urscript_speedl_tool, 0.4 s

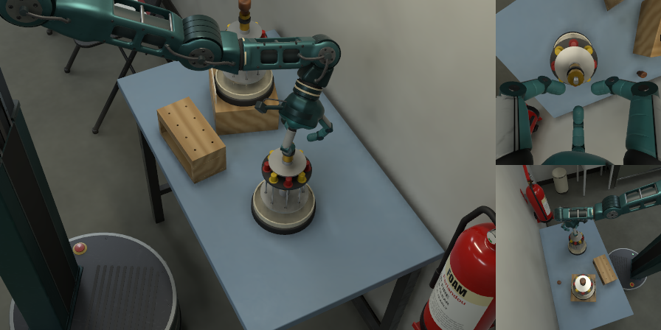R 129 1229 1040, -3 100 7, 49 -5 87, 43, tips 0 -30 137, 26 15 136, -26 15 137. Base. Camera 1503, 1 79 62, 100 -1 0

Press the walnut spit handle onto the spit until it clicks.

speedl(in_tool([0.023, 0.055, -0.019, 0.05, -0.05, -1.15]), a=5)
rq_move(179)
set_thumb([0.000, 0.000, 0.000])
set_index([0.000, 0.000, 0.000])
set_middle([0.000, 0.000, 0.000])
set_base([0.000, 0.000, 0.000])
